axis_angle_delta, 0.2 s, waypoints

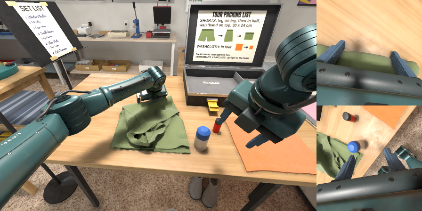R 367 -161 943, 34 0 -94, -68 -69 -24, 69. L 684 96 797, 47 18 -86, 37 -93 1, 110. Base. Head 5 36. Camera 116 8 1191, 81 7 -59, 9 -100 0

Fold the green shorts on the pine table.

left position: -2.8 0.0 0.0; rotation: -0.47 0.84 0.28 0.2
base: 0.0 0.0 0.0
